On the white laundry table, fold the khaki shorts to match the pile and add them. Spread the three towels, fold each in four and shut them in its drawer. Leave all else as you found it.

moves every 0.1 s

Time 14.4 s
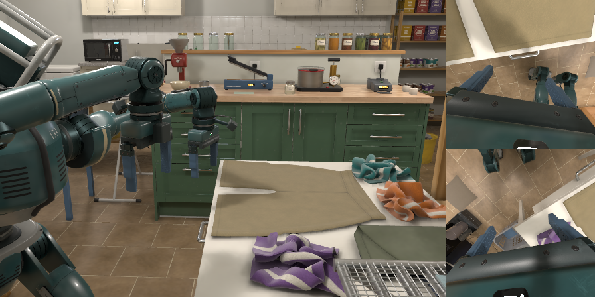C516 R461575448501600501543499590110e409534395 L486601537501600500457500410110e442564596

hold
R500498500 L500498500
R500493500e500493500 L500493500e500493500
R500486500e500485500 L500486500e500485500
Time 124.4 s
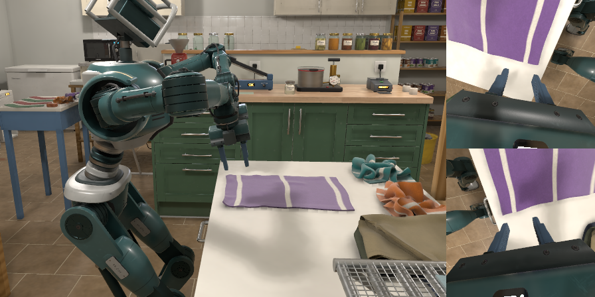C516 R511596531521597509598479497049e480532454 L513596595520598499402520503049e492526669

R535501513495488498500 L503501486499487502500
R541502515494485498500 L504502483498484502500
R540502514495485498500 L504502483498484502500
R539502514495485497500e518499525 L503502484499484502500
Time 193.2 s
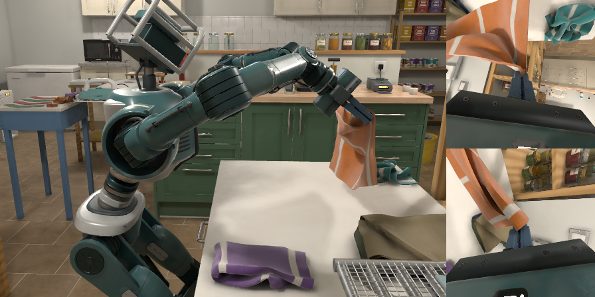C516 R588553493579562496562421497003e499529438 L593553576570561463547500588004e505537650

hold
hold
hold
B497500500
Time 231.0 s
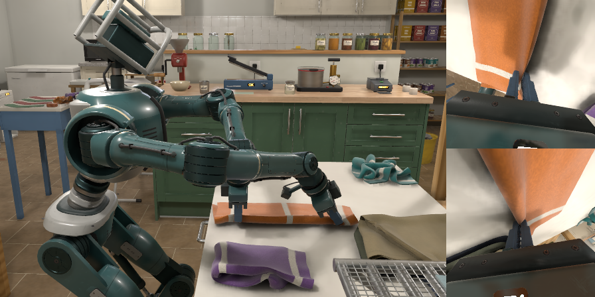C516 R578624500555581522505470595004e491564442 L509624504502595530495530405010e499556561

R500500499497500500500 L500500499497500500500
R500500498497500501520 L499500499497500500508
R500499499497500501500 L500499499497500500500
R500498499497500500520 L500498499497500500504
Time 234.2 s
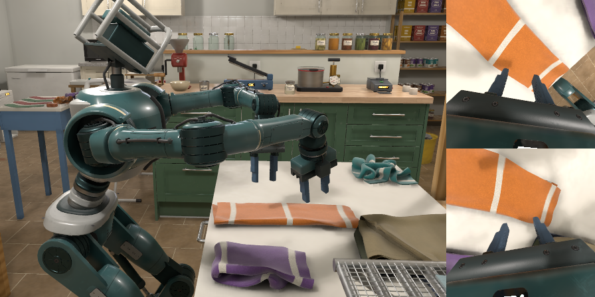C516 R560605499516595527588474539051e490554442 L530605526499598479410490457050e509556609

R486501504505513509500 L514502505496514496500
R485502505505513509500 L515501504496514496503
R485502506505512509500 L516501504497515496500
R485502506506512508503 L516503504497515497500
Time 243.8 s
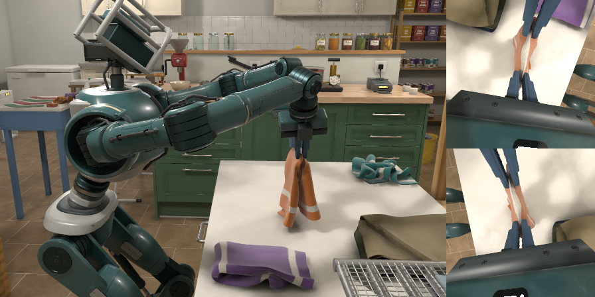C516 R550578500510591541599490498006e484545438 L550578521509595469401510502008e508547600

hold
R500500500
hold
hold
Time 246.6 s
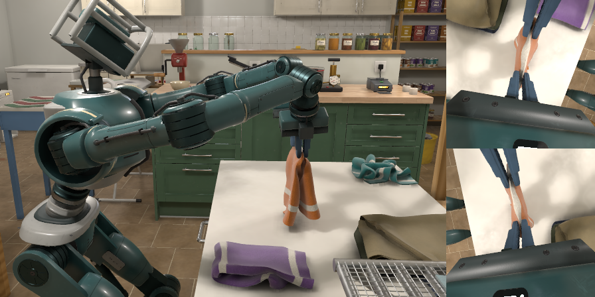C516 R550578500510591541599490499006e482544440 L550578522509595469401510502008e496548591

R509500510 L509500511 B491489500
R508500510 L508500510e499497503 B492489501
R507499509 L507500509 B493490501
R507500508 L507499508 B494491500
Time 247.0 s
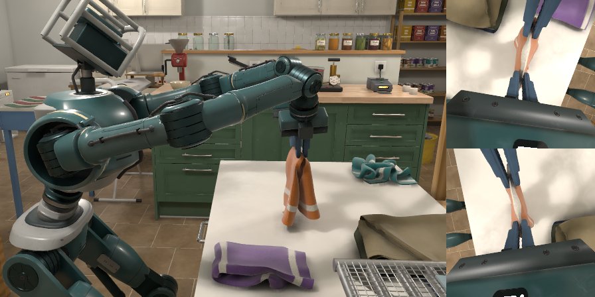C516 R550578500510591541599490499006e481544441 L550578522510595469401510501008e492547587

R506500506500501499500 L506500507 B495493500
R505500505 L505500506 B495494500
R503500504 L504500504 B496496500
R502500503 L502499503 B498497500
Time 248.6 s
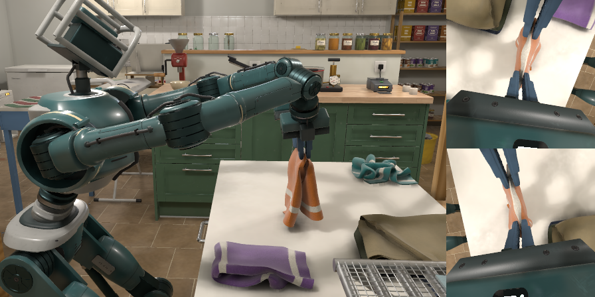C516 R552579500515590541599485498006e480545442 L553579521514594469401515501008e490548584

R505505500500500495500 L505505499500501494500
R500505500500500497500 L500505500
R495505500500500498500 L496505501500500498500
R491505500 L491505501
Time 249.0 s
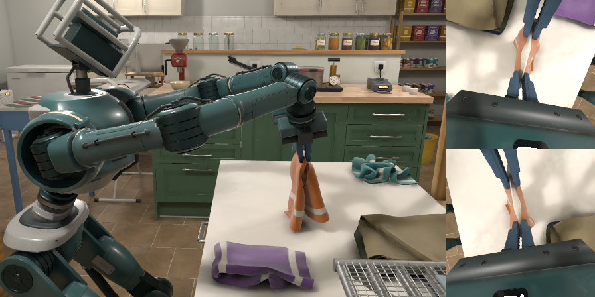C516 R551581500519589540598480498006e479546439 L552581521519593469402520502008e490550588

R487505500500500499500 L487505501
R486506501 L485506501
R485506500500500499500 L485506501500500499500
R486506500 L486506501
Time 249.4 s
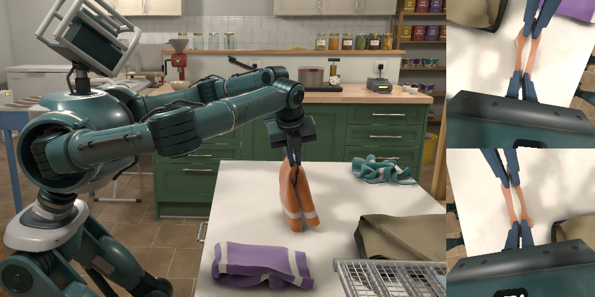C516 R546583501520589540598479498006e477546432 L546583522520593469402521502008e489551594

R486506501500500499500 L486506500499500499500
R486506501500500498500 L486507501500500498500
R485506501500499498500 L485507501500500498500e497500512
R485506500500499498500 L484506500500501498500e496499512
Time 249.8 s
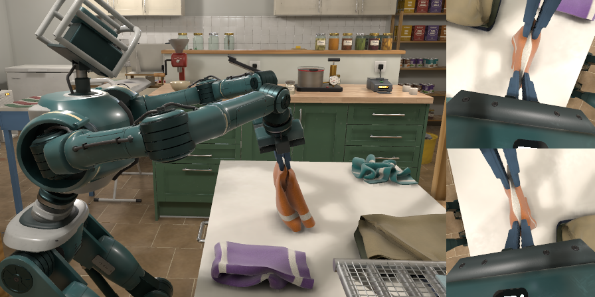C516 R539587501522589540597476498005e474546427 L539587522522592469403524502008e488552600

R485507500500500498500 L485506501
R485507501 L485507501500500499500
R485507501500500499500 L485508501500500498500
R485508501500500498500 L485508501500500498500
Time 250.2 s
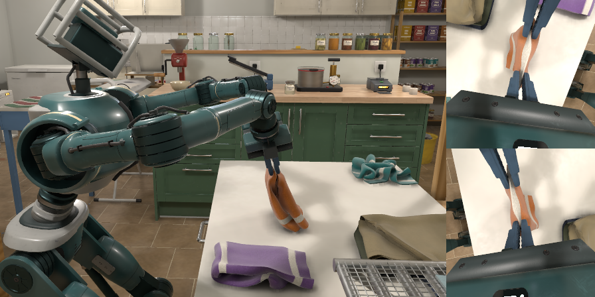C516 R532590501525588540597474498005e471547422 L532590522525592469404527502008e486553605

R486508501 L486508501500500498500
R487508500500500498500 L487509501500500498500
R487509500500500498500e494498492 L487509501500500498500
R487510500500499498500 L487509501500500498500
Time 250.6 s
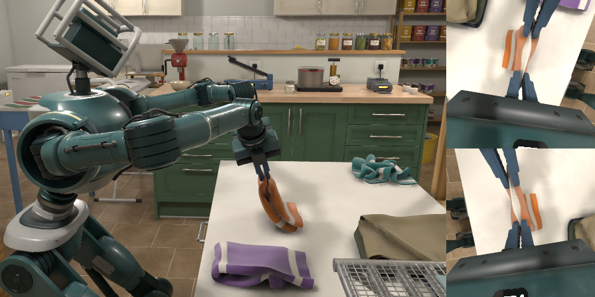C516 R526594502527587540596471498005e469547418 L526594522528591469405530502008e485555609

R488509501500499497500 L488510501500500498500
R488511501 L488511501500500498500
R488511500499500498500 L488510501500500498500
R488511500500500497500 L489511501500500498500
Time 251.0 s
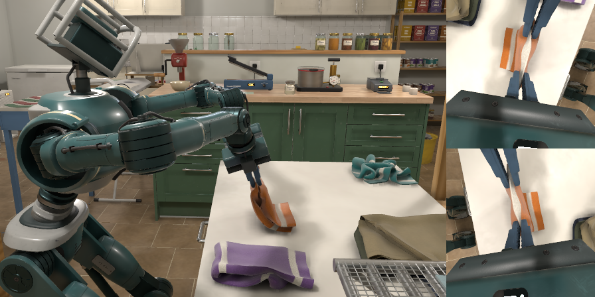C516 R521598502531586540594467499005e467548416 L521598523531590468406533501008e484556612

R489511500500500497500 L489512501500500498500
R489512501500500498500 L489512501500500498500
R490511501500500498500 L490510501500500498500
R494506500 L494506500500501498500
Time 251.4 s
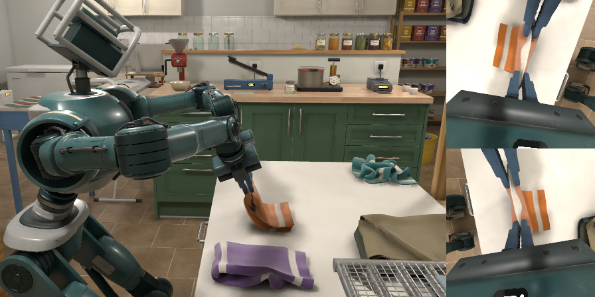C516 R517603502533585540593464498005e466549413 L517603523533589468406535501008e483559614

L498502500
hold
hold
R495506500499500499500 L495506500500500499500
R490512500499500498500 L490512501500500498500e498501504
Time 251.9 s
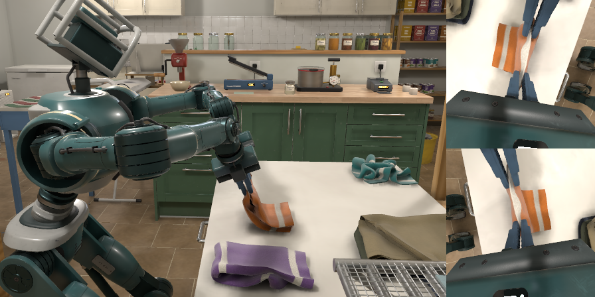C516 R516604502534585540593464498005e465550413 L516604523534589468407536502008e483559614

R489514500500500497500 L489513501500500497500
R489512500500500497500 L489512501
R489512501500500498500 L489513501500500498500
R489512501500500498500 L489512501500500497500
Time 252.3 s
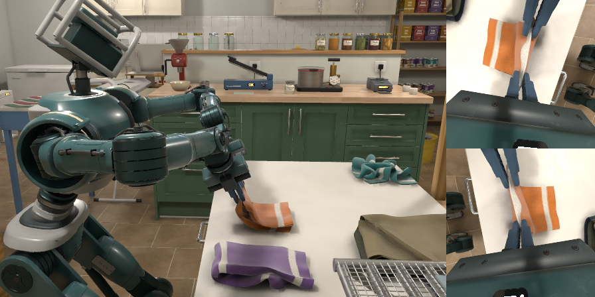C516 R510610503537584540592460498005e465552411 L511610523537587468408540502008e482561616

R489511500500500498500e498501497 L489511501
R490510500500500497500 L489510500500500498500
R490510500500500497500 L489510501500500497500
R489510500500500498500 L490510501
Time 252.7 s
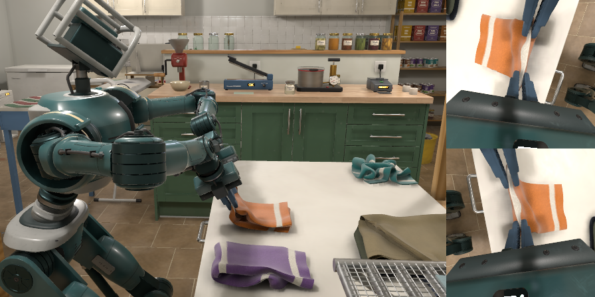C516 R506614503540583540590457498005e464554410 L507614524540586468410543502008e482564616

R489509501500500498500 L490509501500500498500
R490509500500500498500 L489509501500500497500
R490508500500500498500 L490509501
R490508500500500497500 L490508501501500498500
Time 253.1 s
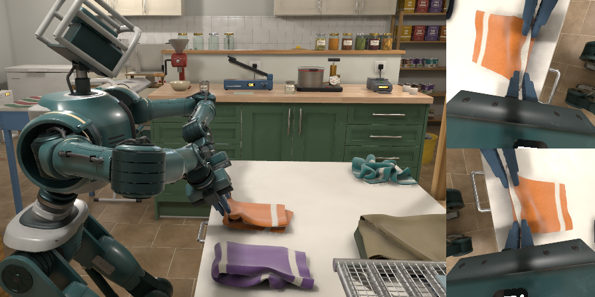C516 R502619503542581540589455498005e464557410 L502619524543584468411546502008e482567617

R490508500499500497500 L490507501501500498500
R491506500499500498500 L491506500500500498500
R494504501500500499500 L494504501
L498501501500500499500
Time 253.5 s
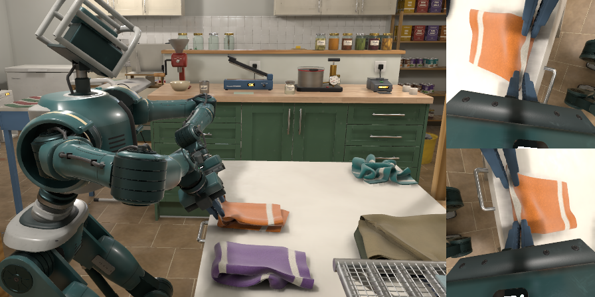C516 R498622503545580540587451498005e464560409 L498622524545583468412548502008e482569616

L500500500
hold
R500500499500500500510 L500500500500500500510
R499500500500500500504
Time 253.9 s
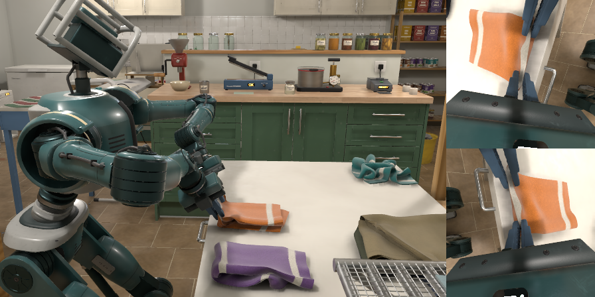C516 R498622503545580540587451498005e464560409 L498622524546583468413549502017e482569616

R499500500500500500512 L499500500
R499500500 L498500500500500500497
R498500500500500500515 L498500500500500500508
R498500500 L498500500
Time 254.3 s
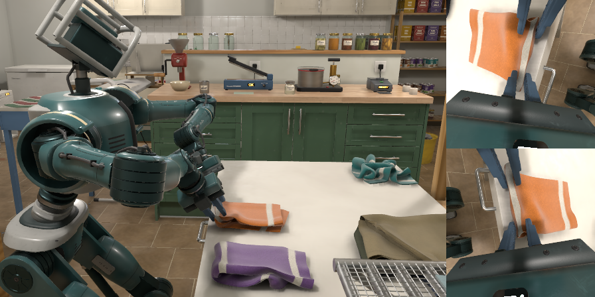C516 R497622503545580540587451498026e464560409 L497622524546583468413549502019e482569616

R497500500500500500504 L497499500500500500511
R495497501500500502500 L495497500500500502500
R494494501500500503503 L494494500500500503503
R494491500500500503500 L494491501500500503500
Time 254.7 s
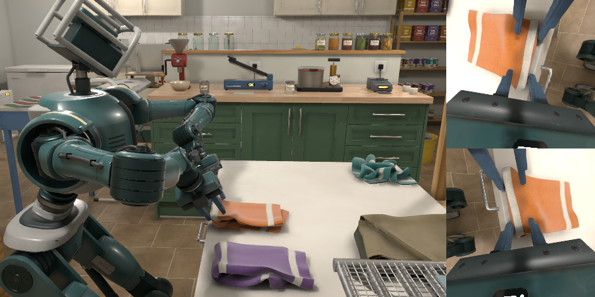C516 R495621503544581540588453498033e464559409 L496621524544584468412547502033e482568616

R494488500500500504500e498487501 L494488501500500504500
R496487500500500505500 L496486500500500505500
R498486500500500507500 L498486500500500507500
R500484500500500508500 L500484500501500507500
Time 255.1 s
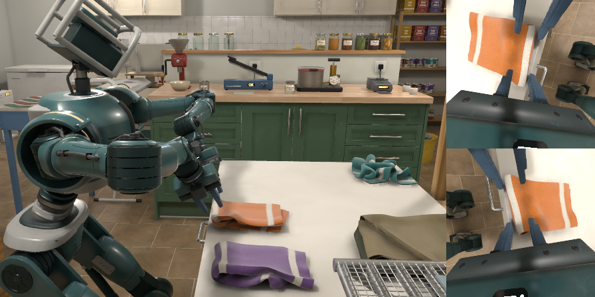C516 R493616503538583540591459498033e462554409 L493616524538587468409541502033e482564617

R501482500500500507500 L501482500501500507500
R501480500500500507500 L502481500500500508500e498485500
R503480500500500507500 L503480500500499507500e499488499
R502488500500500505500 L502487499500500504500e500494500
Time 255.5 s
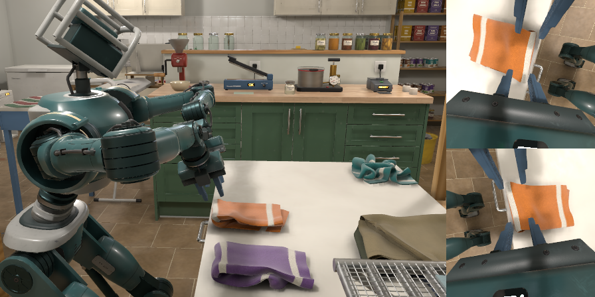C516 R493607503528587540595470498033e461549409 L494607525528591469405530502033e481559617

R501496500
hold
L500500500
hold
B502502500
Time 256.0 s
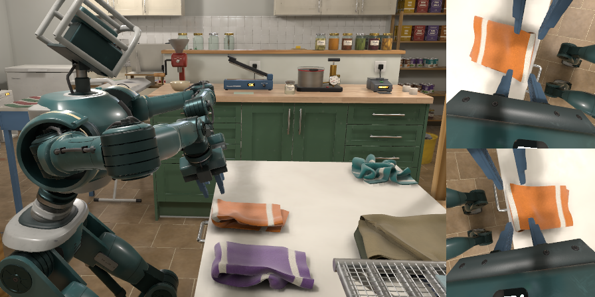C516 R494605503526588540596473498033e461548409 L494605524526591469404528502033e481558617

B505507501
B508512502
B511517503
B514521504
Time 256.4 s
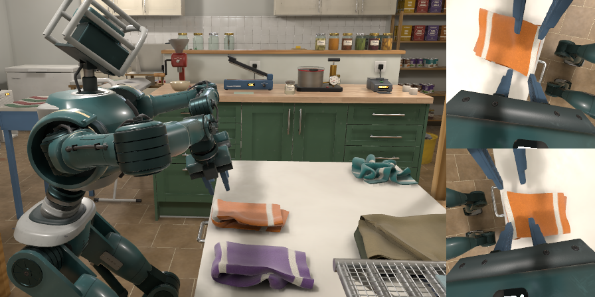C516 R498605510526588541596473499033e465548414 L498605531526591469404528502033e484558622

B517525504
B520528504
B522531505
B523534506
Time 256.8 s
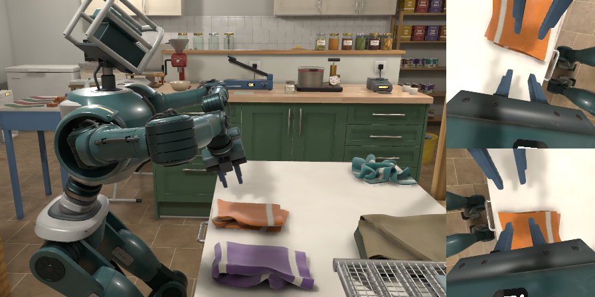C516 R508605524525588541596473500033e476548427 L508605545526591469404528500033e492558635

B523535506
B524536506
B525536506
B525536506
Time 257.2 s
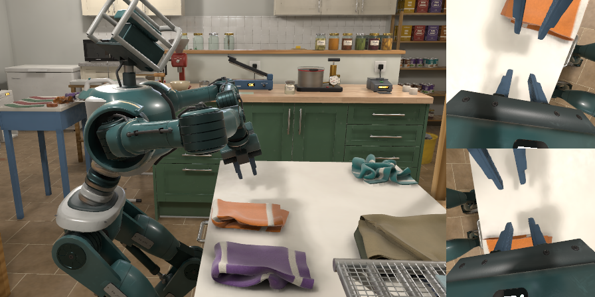C516 R520605541524588541596473502033e489548444 L519605562527591470404528498033e501558652

B524535506
B522533505
B520531505
B519528505
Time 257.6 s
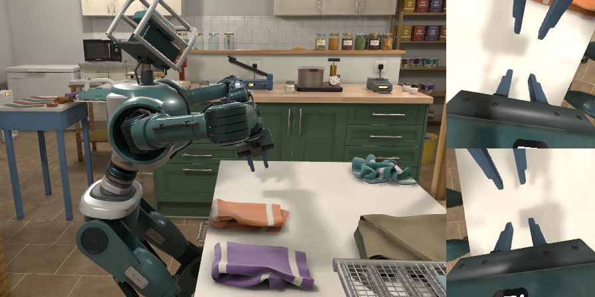C516 R530605557523588542596473504033e501548460 L529605578527591470404528497033e510558668

B517524504
B514520503
B511516502
B508512502
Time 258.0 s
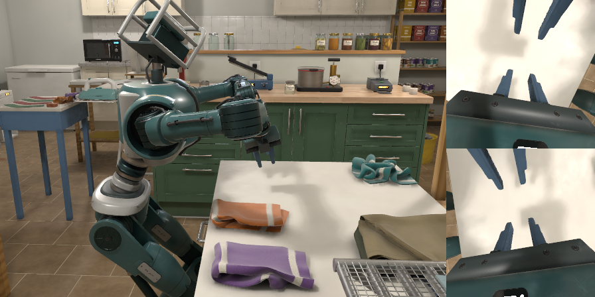C516 R536605567523588542596473505033e509548470 L535605588528591470404528496033e515558678

B505507501
hold
hold
hold
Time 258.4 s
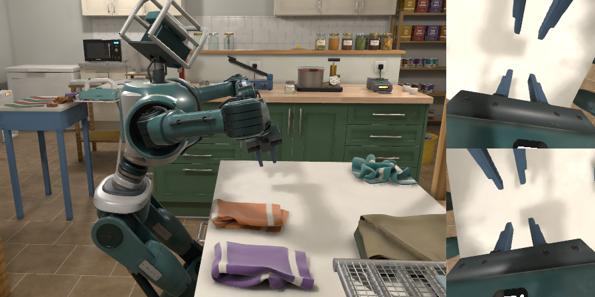C516 R536605568523588542596473505033e510548472 L535605589528591470404528496033e516558680

hold
R507496500500507501500 L507496507504506498500
R513491499500514501500 L515491514508512496500
R516490499499516501500 L519490517510513496500
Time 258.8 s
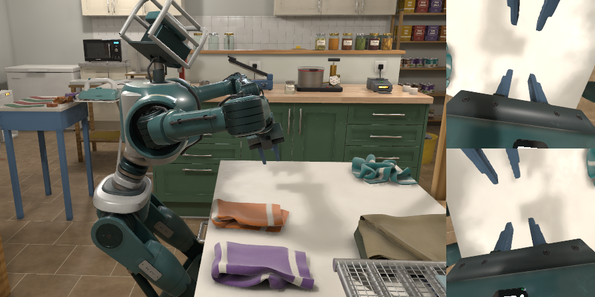C516 R540603568527588538596474492033e511547473 L539603593528593474405531509033e515557681

R517491499499516502503 L519491517510513496503
R518492499499515502500 L520492516510514496500
R519492499500515501500 L521493516510514496500
R519493500500516501500 L521494516510513496500
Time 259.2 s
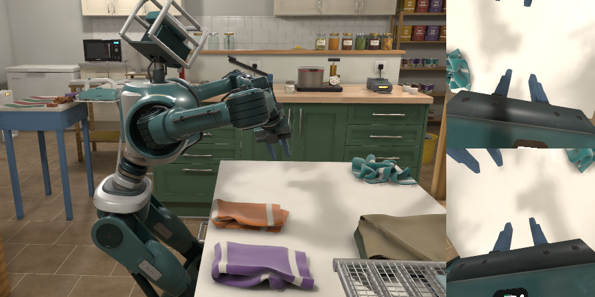C516 R548599567533589531592477469036e513544477 L548599600529594483412533534036e514554682

R520494500499516501500 L522495515510513495500
R521495500499516501500e507491516 L524496515510514495500
R522497500499516501500e506490515 L525496515510514496500
R523497500500515501500 L525496514510513496500
